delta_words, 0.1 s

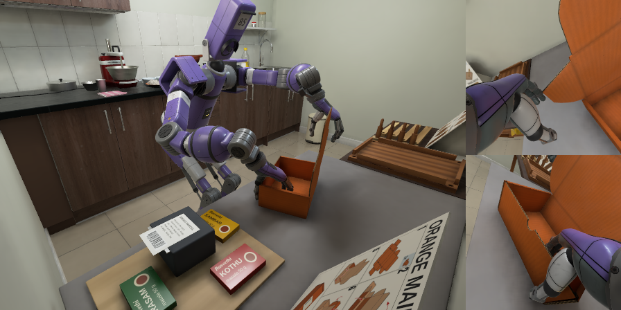R 124 459 660, -2 100 -1, 99 2 14, 74, tips 15 3 124, 21 90 125, 4 93 125, -12 91 122. L 340 322 848, -9 99 5, -90 -10 42, 62, tips 15 -8 124, 21 -86 125, 4 -86 125, -12 -86 122. Base. Camera 1238, 0 43 90, 100 0 0

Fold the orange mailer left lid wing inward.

R left 2 down 15 away 1 tipaway 1 tipleft 3 open 4t501500500i500500500m499508502r500500500 L left 9 down 6 near 22 tipaway 1 tipleft 1 open 1t500500500i500500500m500500500r500500500
